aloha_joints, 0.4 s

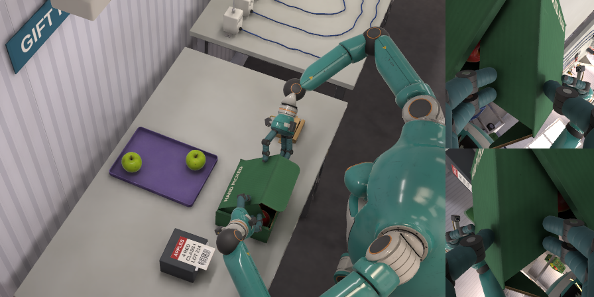R joints 75 74 -81 109 -35 37 -42, 418 -97 153, -1 84 -55, -59 -45 -67, 48, tips 0 -34 146, 12 31 146, -12 31 147. L joints 46 62 -39 107 -64 57 -22, 422 100 156, -2 -84 -55, 58 -46 68, 47, tips 0 32 146, 12 -31 147, -12 -32 147. Torso joints 480. Base. Camera 216 1061 1763, 18 -57 -80, -94 -35 4
[0.809, 1.083, -0.679, 1.866, -1.117, 0.995, -0.378, 0.37, 0.000, 0.032, 0.146, 0.012, -0.031, 0.147, -0.012, -0.032, 0.147, 1.302, 1.291, -1.409, 1.899, -0.607, 0.647, -0.735, 0.38, 0.000, -0.034, 0.146, 0.012, 0.031, 0.146, -0.012, 0.031, 0.147, 0.480, 0.000, 0.000, 0.000]

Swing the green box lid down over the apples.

[0.743, 1.104, -0.666, 1.925, -1.173, 0.922, -0.442, 0.36, 0.000, 0.033, 0.145, 0.012, -0.031, 0.147, -0.012, -0.030, 0.146, 1.270, 1.323, -1.431, 1.964, -0.636, 0.543, -0.826, 0.26, 0.000, -0.030, 0.145, 0.012, 0.031, 0.146, -0.012, 0.030, 0.146, 0.481, 0.000, 0.000, 0.000]
